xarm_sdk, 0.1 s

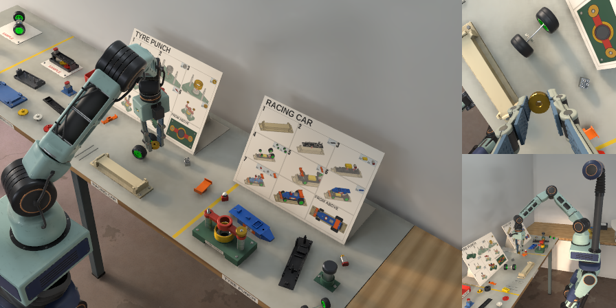R 531 78 130, 1 1 -100, 96 -29 1, 31. Base. Camera -517 -988 1414, 60 44 -67, 60 -80 2
arm.set_servo_cartesian([530.7, 77.8, 129.8, 179.7, -0.7, 73.2])
arm.set_gripper_position(188)
base.move(0.0, 0.0, 0.0)

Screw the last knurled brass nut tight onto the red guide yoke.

arm.set_servo_cartesian([514.1, 30.1, 138.5, 180.1, -0.2, 78.4])
arm.set_gripper_position(125)
base.move(0.0, -0.1, 0.0)
